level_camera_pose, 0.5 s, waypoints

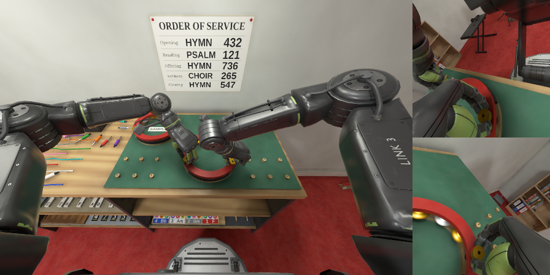R 103 446 305, -1 100 1, 93 1 37, 18, tips 15 30 124, 24 64 125, 6 63 125, -10 42 56, -22 42 51. L -79 444 318, 0 100 0, -81 0 59, 18, tips 16 -30 124, 24 -63 125, 6 -63 125, -10 -43 56, -22 -42 51. Base. Head 0 46. Camera 518, 0 72 70, 100 0 0
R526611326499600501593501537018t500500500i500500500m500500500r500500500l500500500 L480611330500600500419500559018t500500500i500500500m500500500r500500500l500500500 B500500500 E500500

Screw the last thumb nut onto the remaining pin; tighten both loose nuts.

R526611326498600500592502539004t502505499i500497500m499497499r500501499l501499501 L480611329499600499419500559003t499495499i499502499m500502500l501501501
